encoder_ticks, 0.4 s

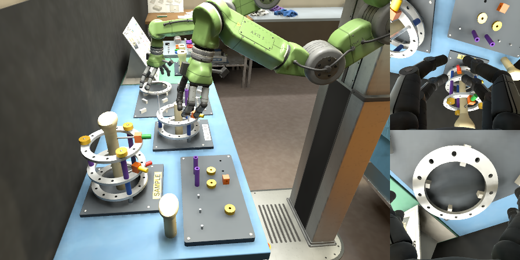R joints 20 34 19 27 24 -87 -54, 623 -402 38, 12 -7 -99, 50 86 0, 126, tips 18 -95 132, 18 95 133, -18 95 133, -18 -95 133. L joints -6 -26 65 78 42 -130 -23, 491 174 191, 24 5 -97, -26 97 -1, 23, tips 18 19 146, 18 -20 146, -18 -19 147, -18 19 147. Torso joints 816. Base. Camera 524 857 564, -6 -84 -54, -100 8 0
2276,2432,2269,2361,2319,1062,1431,126,18,-95,132,18,95,133,-18,95,133,-18,-95,133,1981,1757,2786,2938,2531,568,1781,23,18,19,146,18,-20,146,-18,-19,147,-18,19,147,816,0,0,2048

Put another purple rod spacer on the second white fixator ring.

2276,2432,2274,2354,2318,1065,1430,126,18,-95,132,18,95,133,-18,95,133,-18,-95,133,2081,1777,2649,2950,2428,743,1656,23,18,19,146,18,-20,146,-18,-19,147,-18,20,147,816,0,0,2048
